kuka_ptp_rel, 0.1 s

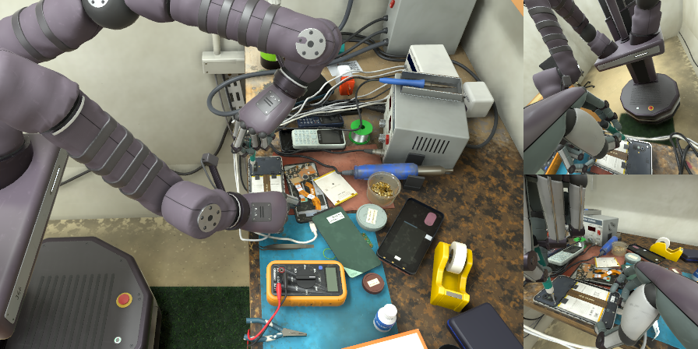R joints -42 49 -32 116 -33 -27 65, 638 15 796, 5 50 -86, 100 0 6, 36, tips 17 7 133, 15 81 134, 7 35 80, -9 32 70, -22 32 62. L joints -3 60 23 47 -7 107 -116, 615 112 882, -9 6 -99, 81 58 -4, 3, tips 15 -33 139, 24 -49 140, 7 -54 141, -9 -29 61, -22 -33 54. Torso joints 422. Camera 604 -506 1549, 3 63 -78, 100 -4 1

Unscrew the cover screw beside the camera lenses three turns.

R: GRIP(33.8)
L: PTP_REL {A1 0.02, A2 -0.12, A3 -0.01, A4 0.21, A5 0.04, A6 -0.09, A7 0.01}
L: GRIP(0.0)
